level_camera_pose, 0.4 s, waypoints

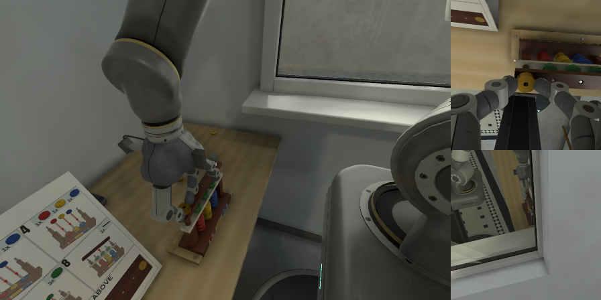R -104 338 276, 0 100 0, 35 0 94, 20, tips 0 -23 175, 30 103 173, 0 21 177, -30 103 173. Base. Camera 511, -3 59 81, 100 5 0
R474584319500600500535500594020t500500500i500500500m500500500r500500500 B500500500

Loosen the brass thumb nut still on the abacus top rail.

R474584319500600500451500587007t500513495i500498501m500481493r500493503
